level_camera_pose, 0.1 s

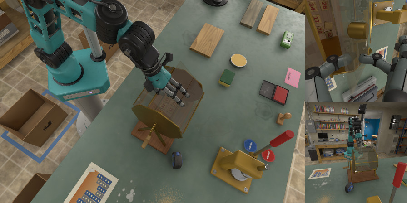R 77 543 277, 44 86 -24, 74 -51 -44, 10, tips 0 -14 108, 19 68 121, 0 10 108, -19 67 121. Camera 875, 4 90 42, 100 -5 0
R519636319544586476574449456010t500500500i500500500m500500500r500500500

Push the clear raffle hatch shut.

R519636319544586475574449456031t500489500i500511493m500513501r500516490
